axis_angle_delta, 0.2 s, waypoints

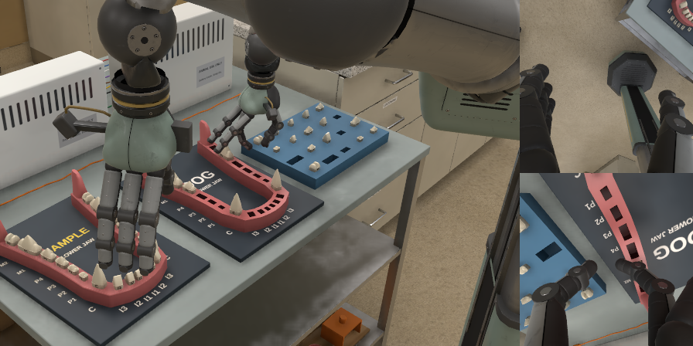R 416 -408 100, 1 -1 -100, 84 54 0, 22, tips 0 -20 145, 23 102 129, 0 19 147, -23 102 129. L 425 317 403, 0 0 -100, 0 -100 0, 126, tips 0 76 145, 23 -74 147, 0 -74 147, -23 -74 147. Base. Camera 203 929 882, 13 -83 -54, -98 -18 5

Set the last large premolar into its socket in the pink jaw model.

right position: -3.1 -4.1 0.0; rotation: 0.03 0.02 -1.00 9.0; thumb: 0.0 0.0 0.0; index: 0.0 0.0 0.0; middle: 0.0 0.0 0.0; ring: 0.0 0.0 0.0
left position: 0.0 0.0 0.0; rotation: 0.63 -0.77 0.02 0.1
base: 0.0 0.0 0.0
